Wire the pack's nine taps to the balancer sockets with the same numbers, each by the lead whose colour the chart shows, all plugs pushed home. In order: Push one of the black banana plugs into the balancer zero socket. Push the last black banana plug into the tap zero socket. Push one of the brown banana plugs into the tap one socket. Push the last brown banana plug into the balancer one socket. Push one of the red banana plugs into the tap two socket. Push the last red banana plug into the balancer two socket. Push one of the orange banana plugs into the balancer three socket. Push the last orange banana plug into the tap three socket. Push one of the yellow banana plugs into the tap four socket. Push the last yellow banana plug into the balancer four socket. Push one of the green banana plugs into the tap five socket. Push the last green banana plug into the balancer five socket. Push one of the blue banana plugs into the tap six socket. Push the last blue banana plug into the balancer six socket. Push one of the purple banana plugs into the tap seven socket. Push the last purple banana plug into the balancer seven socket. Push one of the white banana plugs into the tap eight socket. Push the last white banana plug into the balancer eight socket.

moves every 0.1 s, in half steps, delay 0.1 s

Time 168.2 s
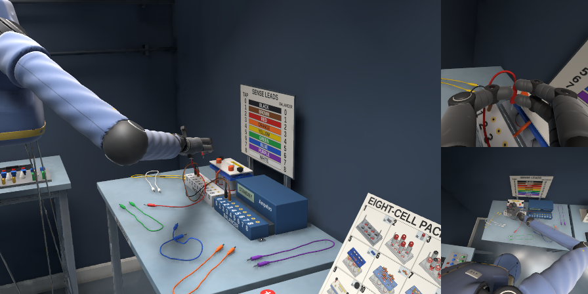C515 R480629727536528589592475470002t500486660i515510661m485512661e436574546

R492570501552510526500
R479578495532506512500
R471570491
R478542493e485522505
Re499504503
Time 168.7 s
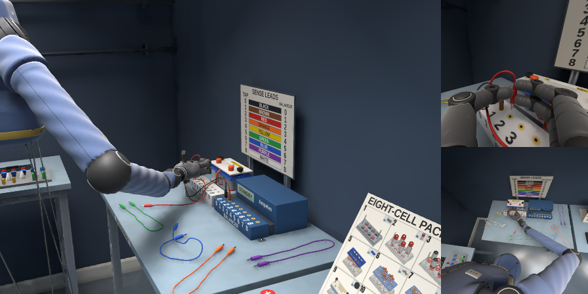C515 R477646726539506592592500461002t500486660i515510661m485512661e422595550

R499500503
hold
hold
hold
R495502498
R494508496
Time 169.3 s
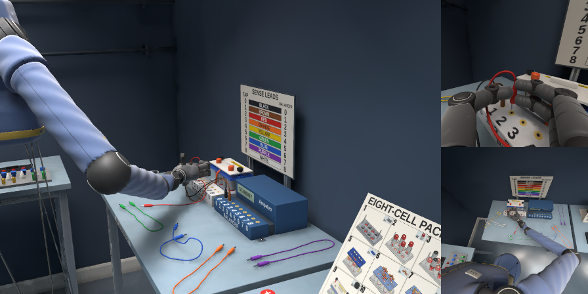C515 R476647726539505592592500461002t500486660i515510661m485512661e422596550

R497512499
R499512504
R501508508
R499506509
R499504509
